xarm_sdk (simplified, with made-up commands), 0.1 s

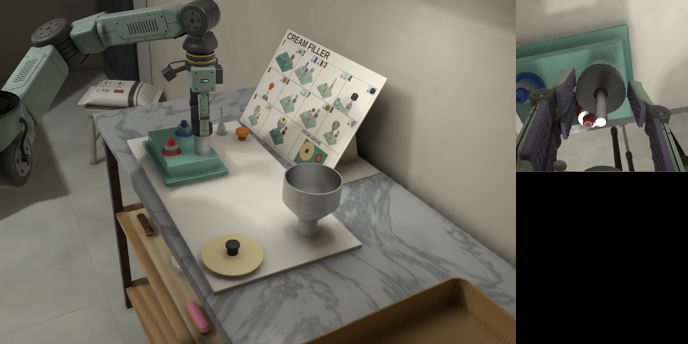R 669 -31 143, 1 0 -100, -42 -91 0, 52. Camera 79 -909 664, 56 64 -53, 77 -64 5
arm.set_servo_cartesian([669.2, -30.7, 142.9, -179.9, -0.4, -25.0])
arm.set_gripper_position(366)

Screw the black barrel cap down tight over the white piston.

arm.set_servo_cartesian([669.1, -30.7, 145.9, -179.8, 0.0, -24.5])
arm.set_gripper_position(454)
